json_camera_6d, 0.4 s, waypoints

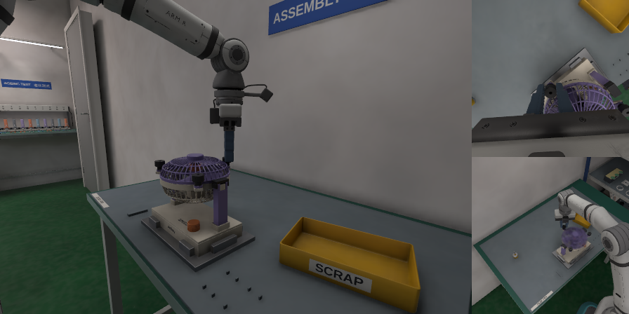R -17 -3 564, -1 98 19, 9 19 -98, 20. Base. Camera 275, 1 -98 -19
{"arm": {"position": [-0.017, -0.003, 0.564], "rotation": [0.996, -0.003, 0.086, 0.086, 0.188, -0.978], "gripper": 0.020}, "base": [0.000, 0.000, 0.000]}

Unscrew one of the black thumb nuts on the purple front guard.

{"arm": {"position": [-0.019, -0.004, 0.568], "rotation": [0.484, -0.160, 0.860, 0.875, 0.100, -0.474], "gripper": 0.010}, "base": [0.000, 0.000, 0.000]}
